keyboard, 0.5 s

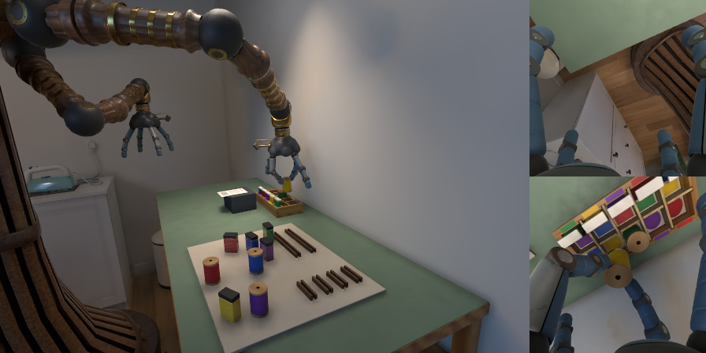R 74 277 1091, 5 99 11, 80 -11 59, 34, tips 0 -27 179, 124 0 173, 0 27 179, -125 0 173. L -550 157 1276, 0 100 0, 70 0 -71, 195, tips 0 110 179, 110 0 179, 0 -110 179, -110 0 179. Base. Camera 409, -1 24 97, 100 5 0

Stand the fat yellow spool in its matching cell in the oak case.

R> f31 i1 x15
